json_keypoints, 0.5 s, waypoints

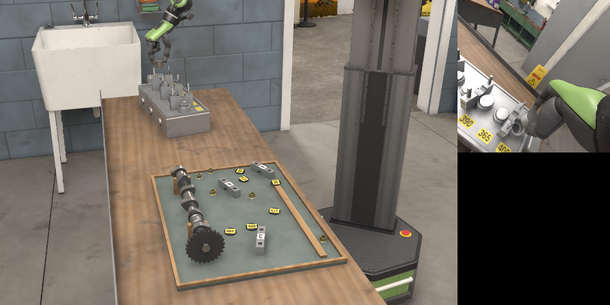R 329 -727 1031, -1 0 -100, 77 -64 0, 16, tips 15 26 124, 15 68 125, 7 45 63, -10 43 56. Base. Camera 1990 235 1562, -83 -35 -43, -38 92 -1
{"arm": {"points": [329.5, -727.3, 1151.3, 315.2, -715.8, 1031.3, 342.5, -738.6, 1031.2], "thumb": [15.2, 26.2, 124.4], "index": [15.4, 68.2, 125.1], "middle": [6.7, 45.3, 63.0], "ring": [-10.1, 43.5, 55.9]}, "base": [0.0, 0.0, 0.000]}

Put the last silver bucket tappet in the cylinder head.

{"arm": {"points": [330.5, -729.1, 1101.0, 322.4, -722.0, 981.0, 338.1, -735.0, 980.9], "thumb": [18.2, 43.2, 119.4], "index": [17.1, 52.1, 121.2], "middle": [6.8, 44.9, 62.9], "ring": [-10.0, 43.1, 55.9]}, "base": [0.0, 0.0, 0.001]}
